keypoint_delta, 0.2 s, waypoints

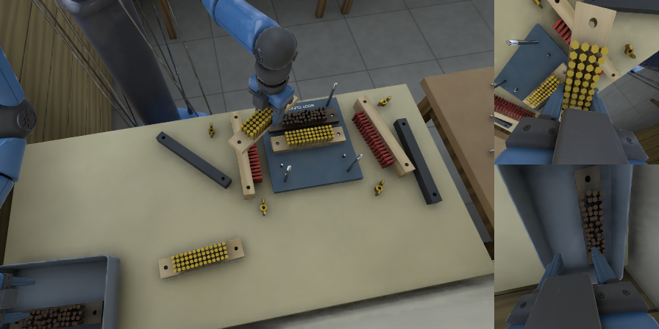R -503 695 -28, 0 100 0, 11 0 -99, 56. L 46 634 404, 0 100 0, -73 0 68, 47. Base. Camera 789, -1 92 39, 100 1 0

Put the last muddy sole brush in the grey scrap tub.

R500500500 L500499500506501495493501506 B509514519
